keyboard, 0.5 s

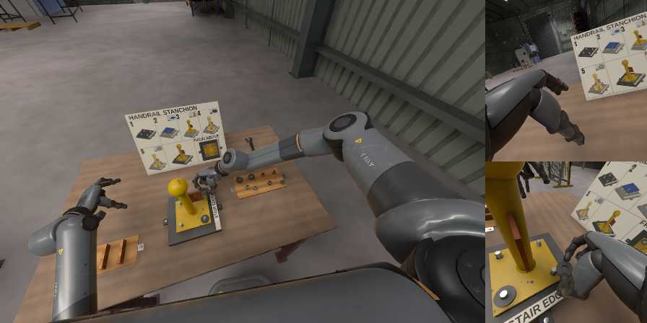R -164 609 346, -21 90 -37, -83 3 55, 13, tips 17 25 108, 26 65 110, 6 45 65, -14 43 58. L -474 553 302, 17 84 51, 49 38 -79, 91, tips 17 8 123, 28 -99 126, 6 -101 124, -13 -40 67. Base. Camera 1524, 0 77 64, 100 0 0

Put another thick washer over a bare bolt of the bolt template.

R> a9 f5 s14 x13 ring 0 -1 1
